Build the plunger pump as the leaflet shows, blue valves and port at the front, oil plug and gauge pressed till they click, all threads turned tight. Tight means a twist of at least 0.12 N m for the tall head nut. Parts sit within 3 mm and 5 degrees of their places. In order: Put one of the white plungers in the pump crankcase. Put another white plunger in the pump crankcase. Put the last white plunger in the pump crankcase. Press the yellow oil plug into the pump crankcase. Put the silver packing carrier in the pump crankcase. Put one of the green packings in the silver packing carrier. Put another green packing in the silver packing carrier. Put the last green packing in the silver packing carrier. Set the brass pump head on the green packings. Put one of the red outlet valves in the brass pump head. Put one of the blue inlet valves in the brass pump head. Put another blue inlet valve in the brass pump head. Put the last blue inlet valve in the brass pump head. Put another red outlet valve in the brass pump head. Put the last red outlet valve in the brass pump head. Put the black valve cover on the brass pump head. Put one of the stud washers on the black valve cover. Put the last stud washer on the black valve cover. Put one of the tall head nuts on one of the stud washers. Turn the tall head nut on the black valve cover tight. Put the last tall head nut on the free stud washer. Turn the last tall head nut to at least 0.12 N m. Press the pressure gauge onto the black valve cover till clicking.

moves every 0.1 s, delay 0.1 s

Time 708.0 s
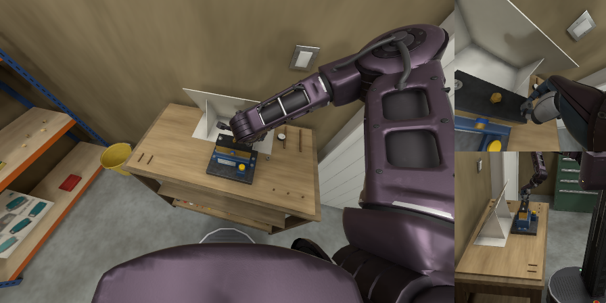C558 R522617335499600500565501576004t513529604i513554605m506538553r492535548l482535543e561533311 E500557

R500499500500524499500t500500499i500501500r500499500
Rt500498500i500502500r500499501
Rt501496500i501504500
Rt501491500i500507500m500499503r500500502l500499502
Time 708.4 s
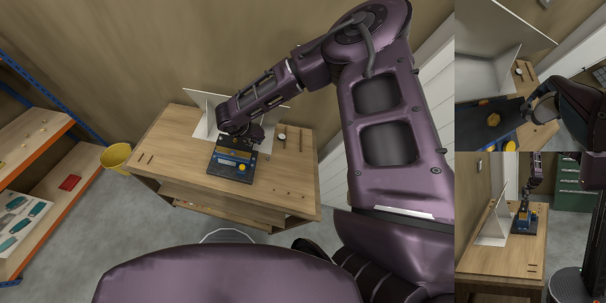C558 R522616335500600500591500542008t512526605i513556605m506538553r492535548l482535543e549529311 E500557

Rt500490500i499504500m500499506r500500503l500499503
Rt499494500i499502500m500498506r500499503l501498503
Rt500498500m499500505r500498503l501499504
R499500499500486500500m499500504r500498503e501493498
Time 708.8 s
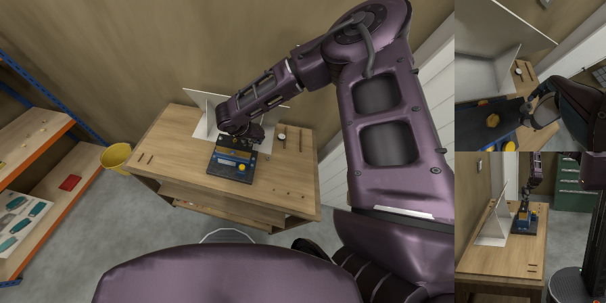C558 R522616335500600500591500542019t513517605i513561605m506536558r492535551l482533546e549529311 E500557

R500500499500464500500e509485494
R500499498500448500500m500500502r500500502l500500502
R500499497499442500500e542497490
R500500497499442501500e562516488
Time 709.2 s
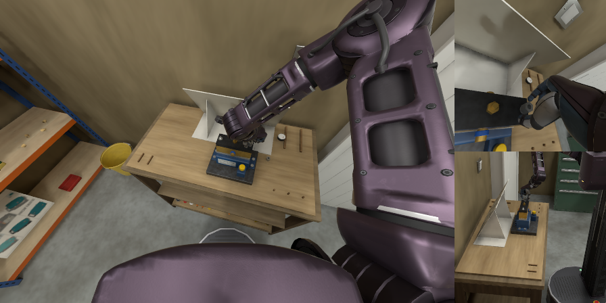C558 R522616335501600500557500582019t513517605i513561605m505536562r492533554l482533549e558525308 E500557

R500500498500442501500r500501501e576529481
R500500499500442501500e575534474
R501500500501441501500e565532469
R501500500500442501500e547520472
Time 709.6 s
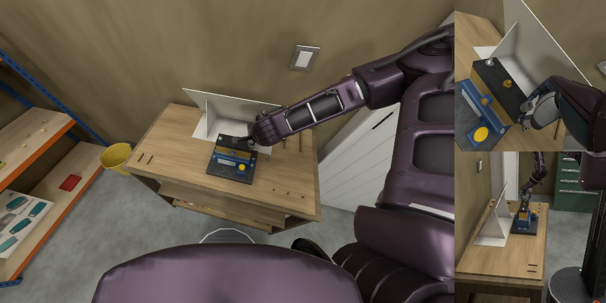C558 R522617334501600499479502598019t513517605i513561605m505536562r492534555l482533550e585536300 E500557

R499500499500443501500
R498499500500453501500e489469499
R499497502501469501500e482469504
R499497503501481501500e489486503
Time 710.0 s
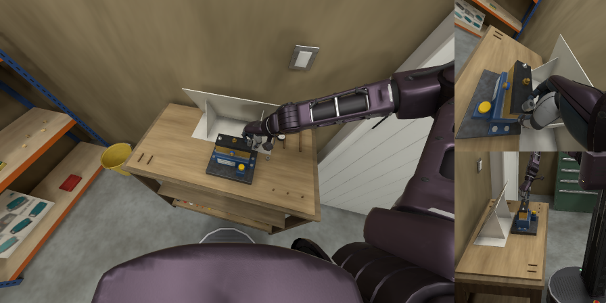C558 R522617334501600499423502563019t513517605i513561605m505536562r492534555l482533550e587532297 E500557

R500499502501485501500
R500500500500485500500e513520497
R499500499500484500500
R499500499500484500500
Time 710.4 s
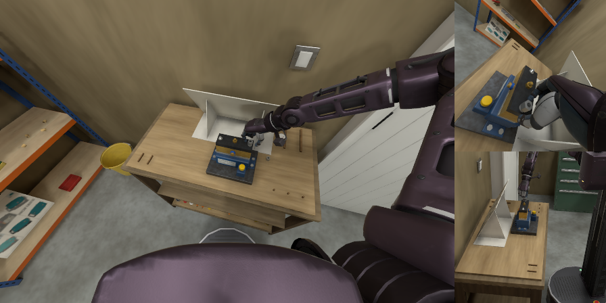C558 R523616335501600500409501543019t513517605i513561605m505536562r492534555l482533550e587531297 E500557

R499500499500482500500
R499500500500470500500
R500499500500457500500
R500499499500457501500
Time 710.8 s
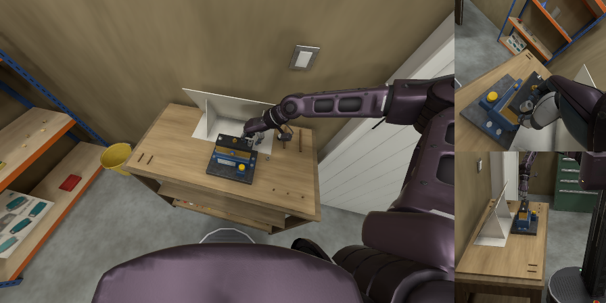C558 R523617335501600500401501514019t513517605i513561605m505536562r492534555l482533550e591544296 E500557

R499499499500465501500e485511512
R499500499500479500500
hold
hold
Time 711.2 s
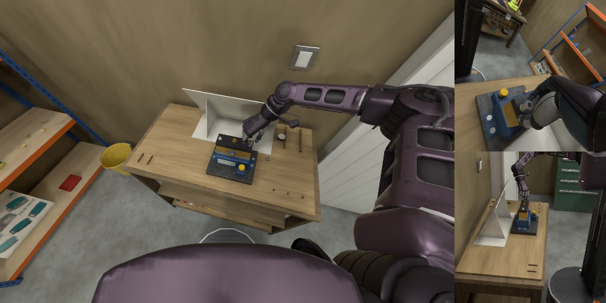C558 R523616335499600499406499466019t513517605i513561605m505536562r492534555l482533550e587551300 E500557

hold
hold
Rt500505500i500495500
hold
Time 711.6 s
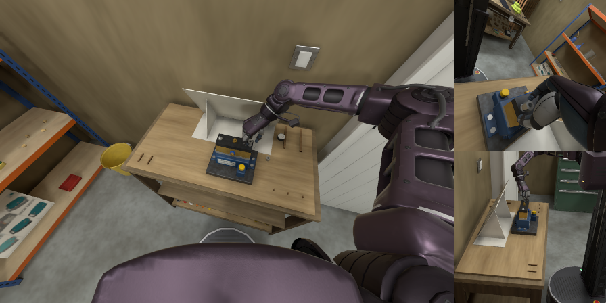C558 R523616335500600499406500465019t513517605i513561605m505536562r492534555l482533550e586551301 E500557

Rt500505500i500495500
Rt500505500i500495500
Ri500499500
Rt500504500
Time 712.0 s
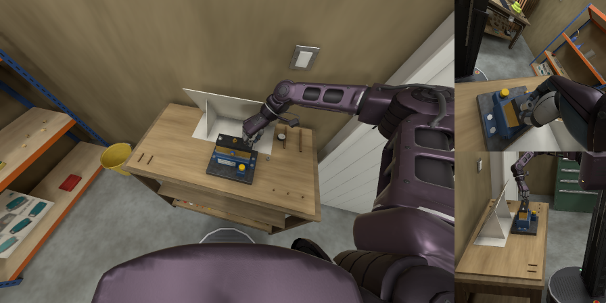C558 R523616335500600499406500465011t513523605i513557606m505536562r492534555l482533550e586551301 E500557

Rt499504500
Rt500505500
Rt500505500
Rt500501500i500498500
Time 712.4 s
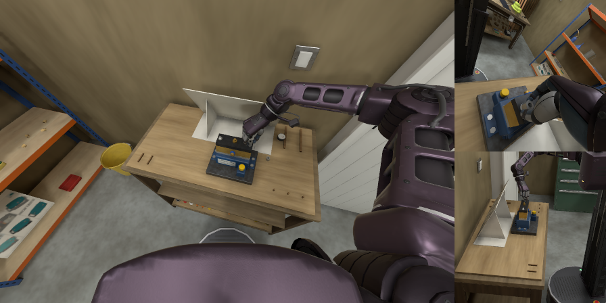C558 R523616335500600499406500465006t513529605i513557606m505536562r492534555l482533550e586551301 E500557

Rt500505498i501492498m500500499
Rt501509496i502488496m500500497r500500498l500500498
R498500499501509500500t501512496i502486496l501500498
R499500499501531499500m500500497r500500497l501500498
R499499499500545500500t501512496i501488497m500500497l501500498e518480484
R499499499500538501500r500500498l500500498
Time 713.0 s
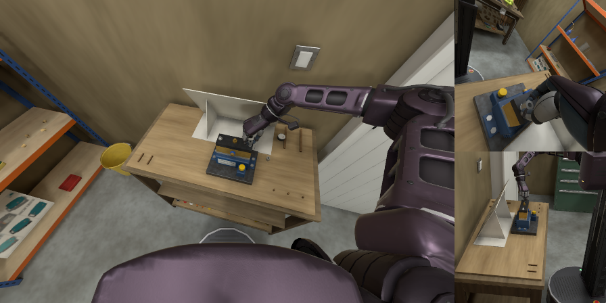C558 R523617335501600500400501491004t513530604i513555605m505536559r492534553l483533548e591547297 E500557

R499499499500526500500m500500497r500500498l500500498
R498500500500520500500
R498500500500519500500t501511496m500500498r500500498l500500498
R499499500500518500500t501512496m500500498r500500498
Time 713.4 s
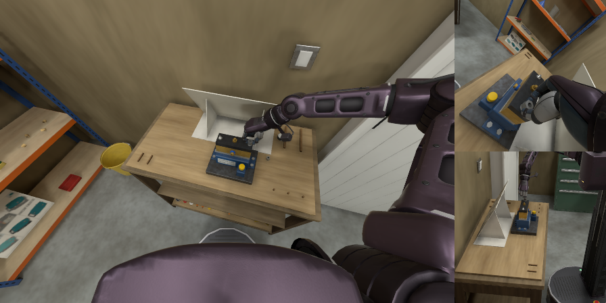C558 R523616335500600500403500526004t513529604i513555605m505537556r492534551l482533546e592541296 E500557

R499500500500518500500e481467506
R499500499500518500500e486475504
R498500498499518500500m500501499r499501499l500501499
R499500499500519500500
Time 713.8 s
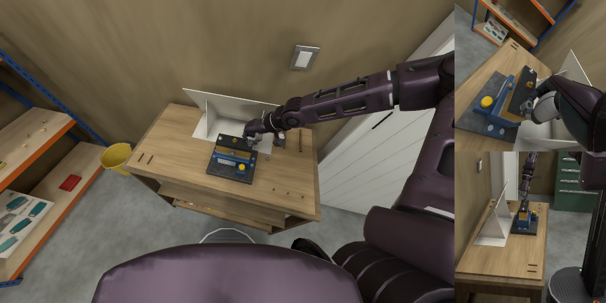C558 R523617335500600500413500550004t513529604i513554605m505537554r492534549l482533544e586530297 E500557

R500499500500519500500e517526493
R499500500501519499500
R499500500500519499500r500501499l500501499
R499500500500521500500
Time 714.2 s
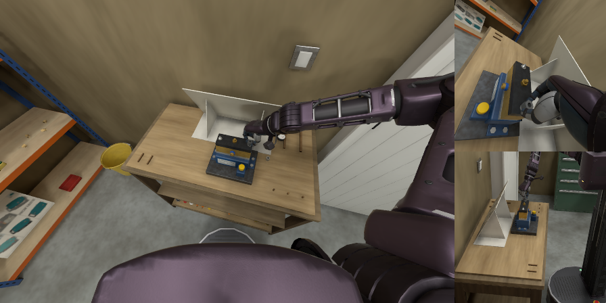C558 R522617335501600500431501573004t513529604i513554605m505538553r491535548l482534544e593541295 E500557

R499500500500534500500e496515506
R499500500500550500500
R498500500500560500500e468507526
R498500500500562500500e448485533
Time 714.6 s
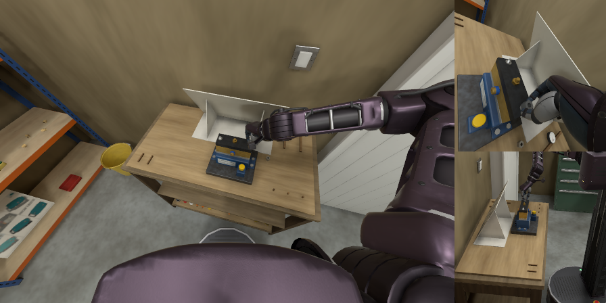C558 R522617335500600499469501595004t514529604i513554605m505538553r491535547l482535543e590546298 E500557

R498500501500562499500e432465533
R499500501500562498500e422458526
R500499501500563498500e425462516
R500499501500560498500t501510497i501491497r500501500e437474508
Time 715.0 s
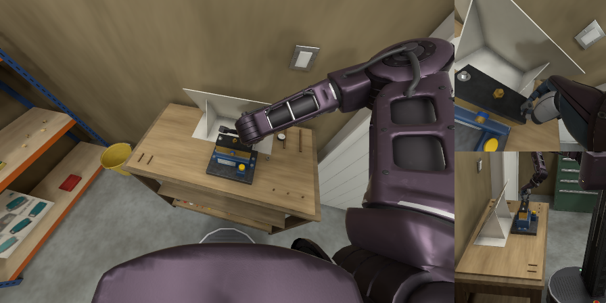C558 R522617335499600500561501579004t513529604i513554605m505538553r491535547l482535543e559532311 E500557

R500499500500542499500t500504499i500497499
Rt500499500i500501500r500499500e484495501
Rt500497500i500503500r500499500
Rt501496500i501505500
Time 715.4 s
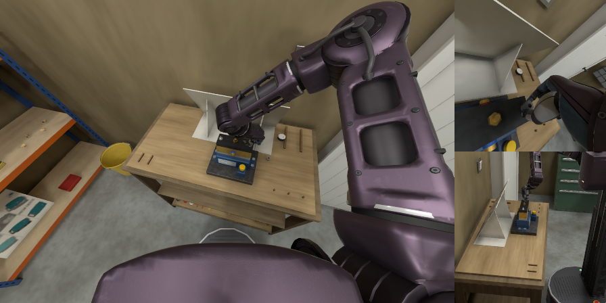C558 R522617335500600500591500542006t512528605i513555605m505538553r492536547l482535543e550530311 E500557

Rt501490500i500507500m500499504r500499502l500499501
Ri500504500m500499506r500499505l500498504
Rt500495500m500499506l500499503
R499499499500498500500m500500505l500500504
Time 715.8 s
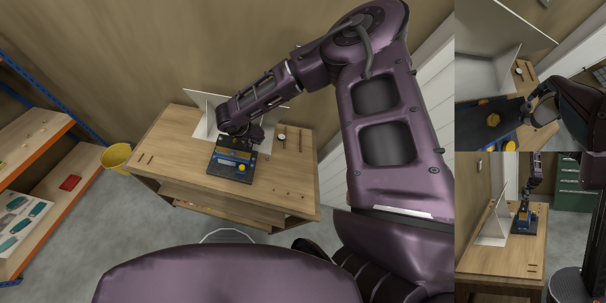C558 R522617335500600500591500542018t513519605i513561605m505536557r492534549l482534544e549529311 E500557

R500499499500480500500r500500502l501500503e502490496
R501500499500458500500l501499503
R501500498500445500500m500500501r500500502
R500500497500442500500r500500502e547502490
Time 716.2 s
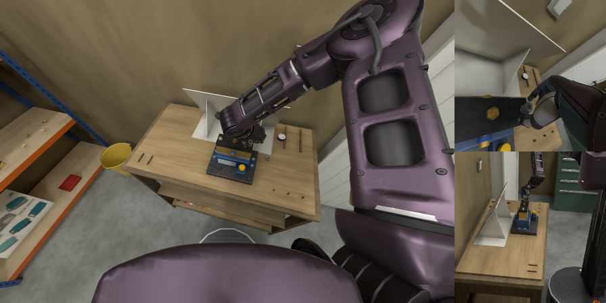C558 R522617335500600500576500566019t513518605i513562605m505536561r492534553l482533549e552526310 E500557

R499500497500441500500l500500501e566519486
R499500498500442501500r500500501e575531479
R501499499500442501500e571533472
R501499500500442501500e558529470
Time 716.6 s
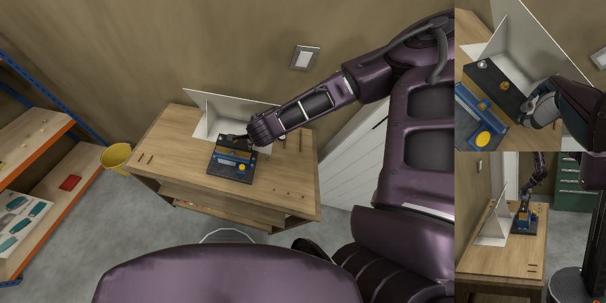C558 R522617334500600499503501600019t513518605i513562605m505536562r492534555l482533550e574531305 E500557

R500500500500443501500e538514476
R499501499500445501500
R499499500501457502500e485467501
R499497502501473501500e483474504
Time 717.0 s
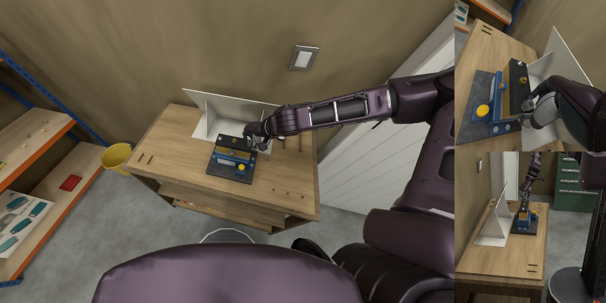C558 R522618334501600498430502571019t513518605i513562605m505536562r492534555l482533550e588535297 E500557

R500498503501483500500e493491502
R500499502501485500500
R499500500500485501500e514523497
R499499499500484501500
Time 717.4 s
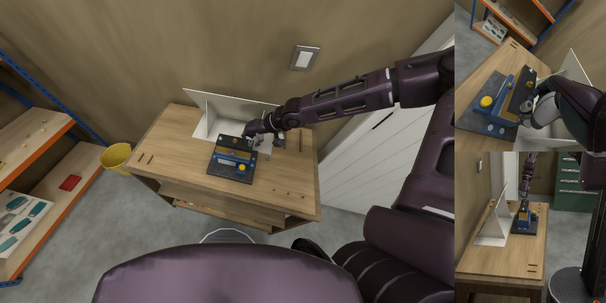C558 R523617335501600500411501546019t513518605i513562605m505536562r492534555l482533550e586530297 E500557

R499499499500484500500
R499500499500479499500
R499500499500465499500
R500500500500456500500
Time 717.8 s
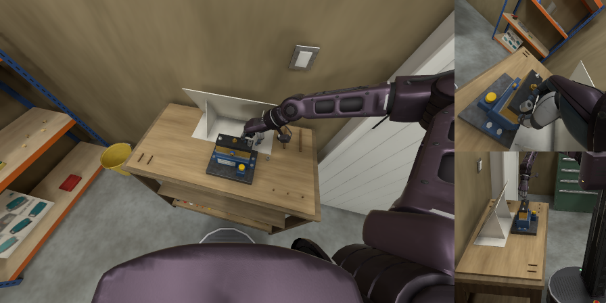C558 R523617335501600500401501517019t513518605i513562605m505536562r492534555l482533550e591545297 E500557

R499499500500460501500
R498499500500470501500
R498499499500484500500
R499500498500494500500
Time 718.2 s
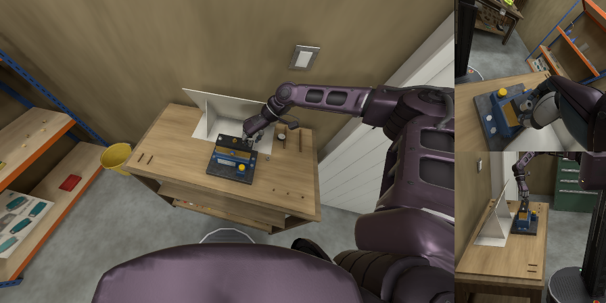C558 R523616335500600500405500470019t513518605i513562605m505536562r492534555l482533550e587552300 E500557

R500500498
hold
hold
hold
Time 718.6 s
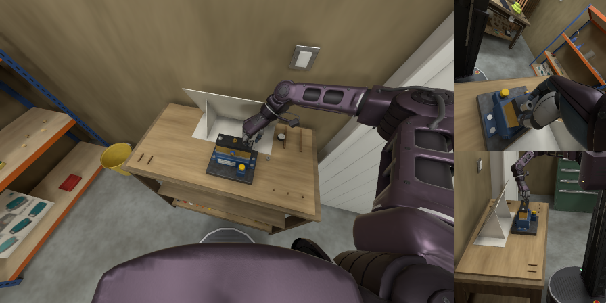C558 R523616335499600500406499465019t513518605i513562605m505536562r492534555l482533550e587552301 E500557

Rt500506500i500496500
hold
Rt500505500i500496500
Rt500505500i500495500
hold
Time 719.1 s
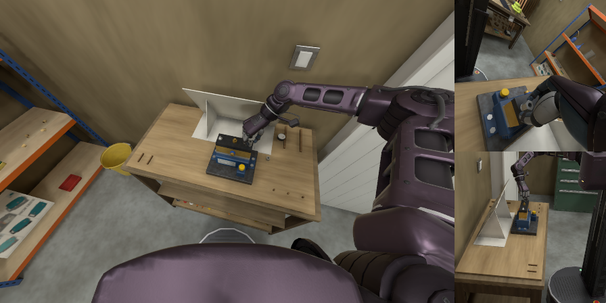C558 R523616335500600500406499465012t513523605i513558605m505536562r492534555l482533550e587552301 E500557

Rt500505500i499500500
Rt500505500i500501500
Rt500505500
Rt500503499i501494499
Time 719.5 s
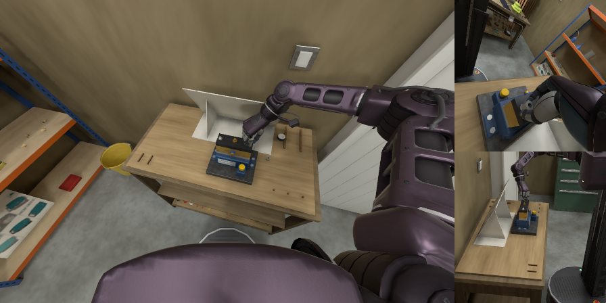C558 R523616335500600500406500465007t513528605i513557606m505536562r492534555l482533550e587552301 E500557

Rt500507497i501489497m500500498r500500498l500501498
Rt501511495i502485495m500500497l501500498
Ri502486496r500500497l501500498
R499499500500506499500t501512496m500500497l501500498
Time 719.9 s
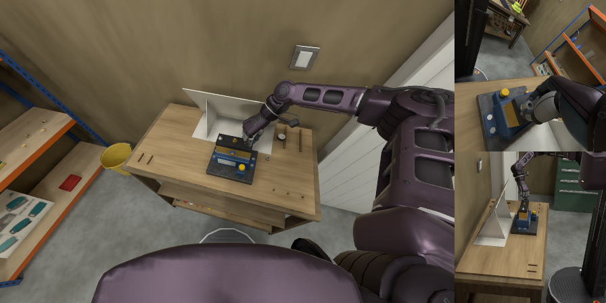C558 R523617335500600500406500465004t513529604i513555605m505536560r492534553l482533548e587552301 E500557

R499500500500527499500i501488497r500500498e512487489
R499500499501544499500m500500497r500500498l500500498
R499499498501540501500
R499499499501528501500m500500497r500500498l500500498e505481493
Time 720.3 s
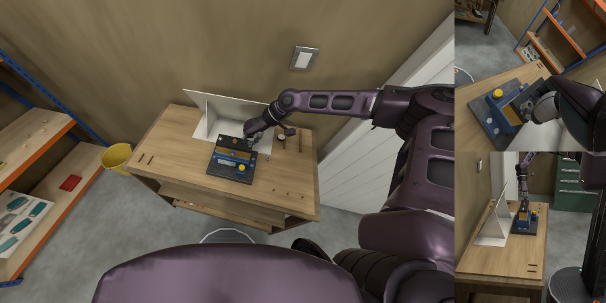C558 R523617335501600500400501505004t513529604i513555605m505536557r492534551l483533546e591549298 E500557

R499500500500520500500
R499499500500518500500m500500498r500501498l500501498
R499499500500518500500
R499500500500518500500
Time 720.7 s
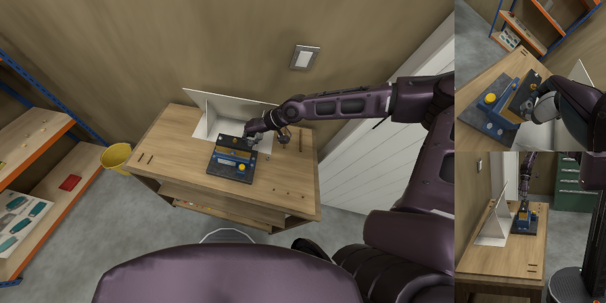C558 R523616335500600500406500534004t514529604i513555605m506536554r492534549l482534544e592540296 E500557

R499500499500518500500m500501499r500501499l500501499e482470505
R498500498499518500500
R498500498499518500500
R500500500500519500500
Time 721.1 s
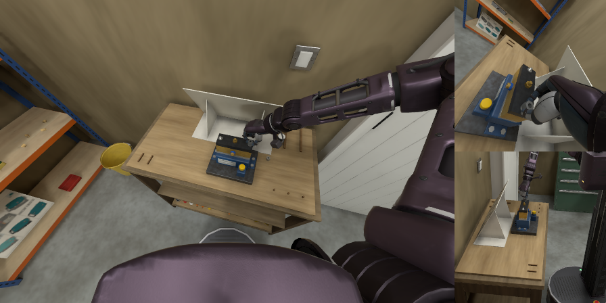C558 R523617334500600499419500558004t512529604i513554605m506537553r492535548l482535543e589533296 E500557

R500500500501520500500t502512496r499501499
R499500500500520499500
R499500500500519500500e503512500
R499500500500529500500
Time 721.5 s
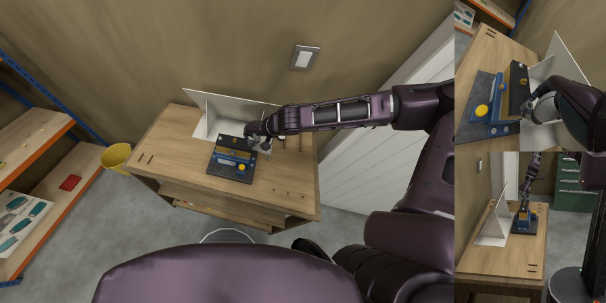C558 R522617335500600499435501576004t513529604i513554605m506537553r491536547l482535543e593541295 E500557

R499500500500545500500
R498500500500557500500e472513523
R498500500500562500500e454490532
R498500500500562499500e437469534
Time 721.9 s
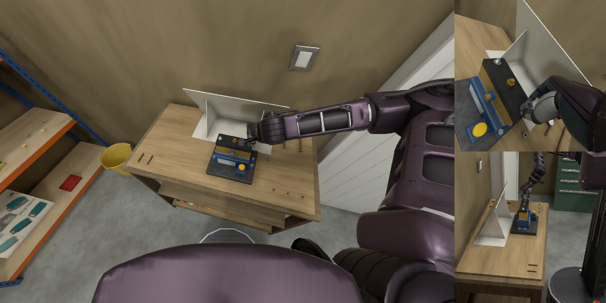C558 R522617335499600499495501600004t514529604i513554605m506537553r491536547l482535543e588547299 E500557

R499500501500562498500e423458529
R500499501500562498500e423459519
R500499501500563498500t501511496e432470510
R500499500500548499500t501506499i501495499e453484504
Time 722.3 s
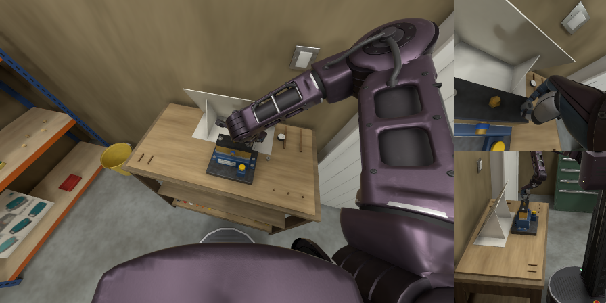C558 R522617335499600500580500560005t513528604i513554605m506537553r491536547l482535543e555531311 E500557

R500499500500525499500t500501500i500501500
Rt500498500i500502500
Rt501496500i500504500
Rt501491500i500508500m500499503r500499502l500500501
